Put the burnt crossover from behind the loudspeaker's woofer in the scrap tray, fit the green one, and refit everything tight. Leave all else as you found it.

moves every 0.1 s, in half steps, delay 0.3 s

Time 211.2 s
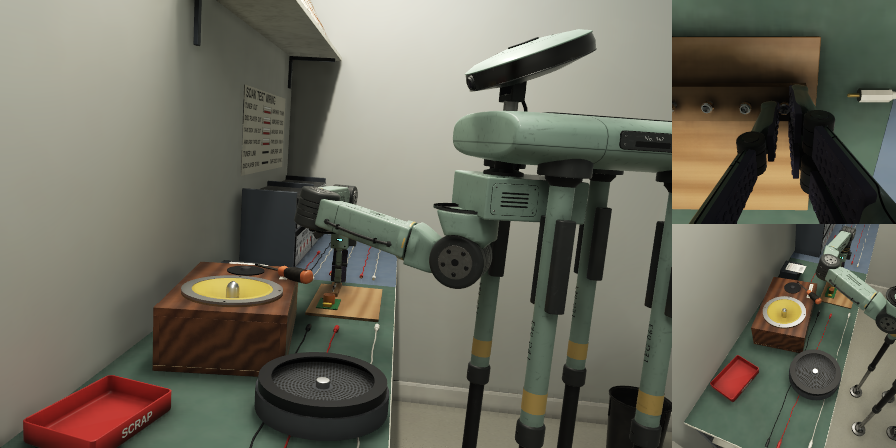C508 R506603670499600499511501599008e490540581

hold
hold
hold
hold
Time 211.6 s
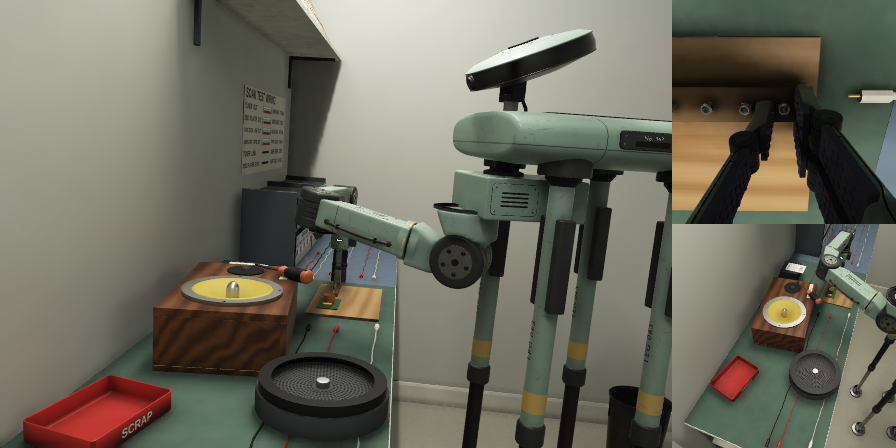C508 R506603670499600499511501599015e490540581

hold
hold
hold
R502468501
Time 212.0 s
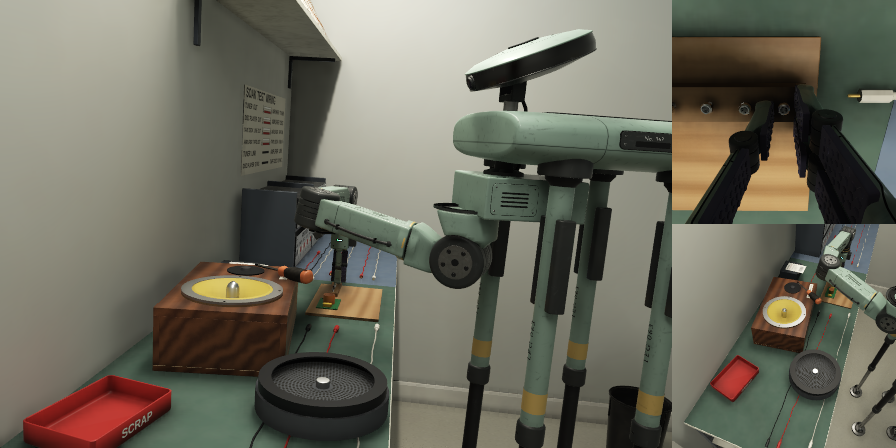C508 R506603670499600499511501599015e490540581

R500434494500500500529
R485416463502498501500
R467426425
R452440396500496500500
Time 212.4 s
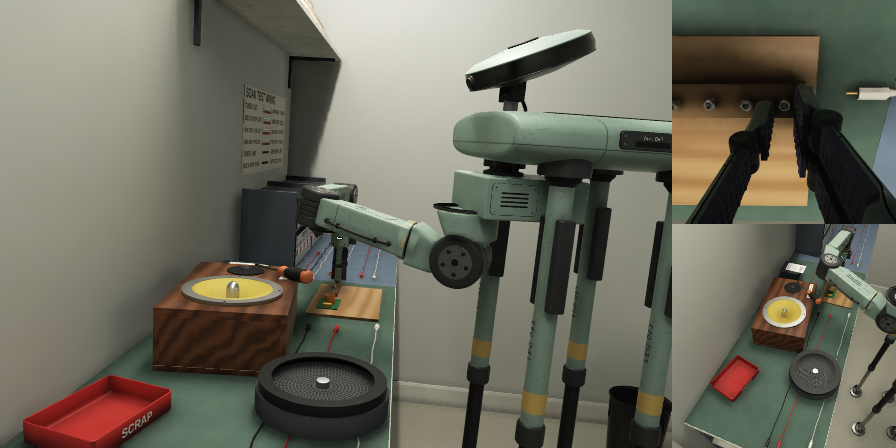C508 R506597669499600499511501599015e491537581

R449450383
R449458376498496499500
R449460376
R447460376498496499500e487490378
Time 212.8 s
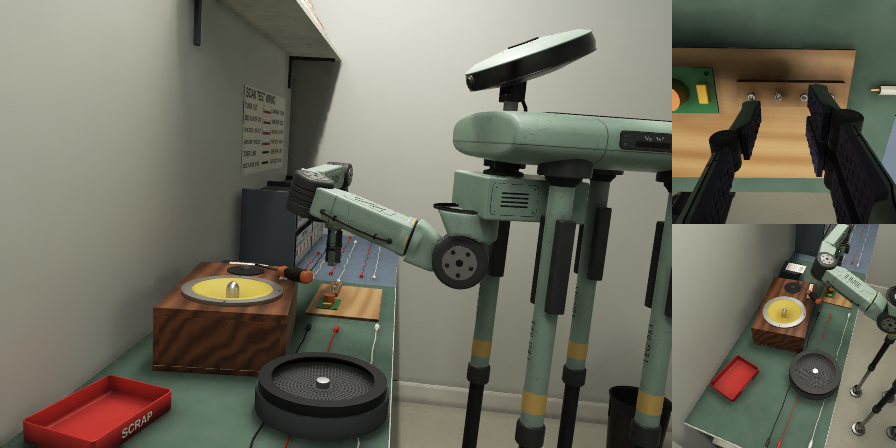C508 R498583650499600501509500600044e485529561

R445460375498496499500
R445460373
R447460374499496498500
R447462374
